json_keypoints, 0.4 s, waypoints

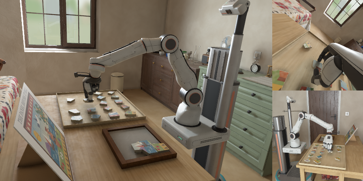R 628 -297 44, 0 -3 -100, -3 -100 3, 19, tips 24 38 155, 24 93 157, 9 63 90, -14 59 80, -31 59 73. Base. Camera 931 988 529, -42 -86 -30, -90 43 7
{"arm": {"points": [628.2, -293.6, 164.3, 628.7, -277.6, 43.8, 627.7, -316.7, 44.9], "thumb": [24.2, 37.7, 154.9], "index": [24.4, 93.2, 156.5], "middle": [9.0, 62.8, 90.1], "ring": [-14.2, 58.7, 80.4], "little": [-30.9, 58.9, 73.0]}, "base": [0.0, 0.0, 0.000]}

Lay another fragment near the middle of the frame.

{"arm": {"points": [625.7, -280.8, 170.2, 625.5, -272.5, 49.9, 625.8, -296.2, 50.6], "thumb": [25.0, 48.7, 150.6], "index": [26.2, 82.5, 152.3], "middle": [9.0, 64.2, 88.9], "ring": [-15.0, 61.6, 79.0], "little": [-30.7, 59.5, 72.5]}, "base": [-0.1, 0.3, 0.000]}
